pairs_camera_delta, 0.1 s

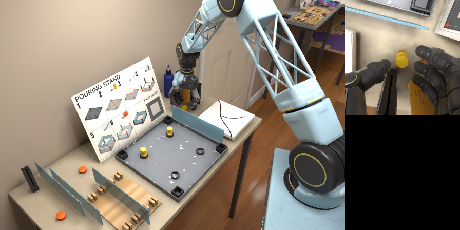R 59 -58 1418, -3 78 63, -87 -33 37, 40, tips 0 -33 176, 30 31 178, 0 31 178, -30 30 178. Base. Camera 897, 0 -78 -62

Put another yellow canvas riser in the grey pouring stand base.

position x=+0 y=+11 z=+9 rotation rx=+0.1 ry=-0.1 rz=+0.1 grip=+1 thumb thumb_x=+0 thumb_y=+0 thumb_z=+0 index index_x=+0 index_y=+0 index_z=+0 middle middle_x=+0 middle_y=+1 middle_z=-1 ring ring_x=+0 ring_y=+0 ring_z=+0 | base forward=+0 left=+0 turn_left=+0.0
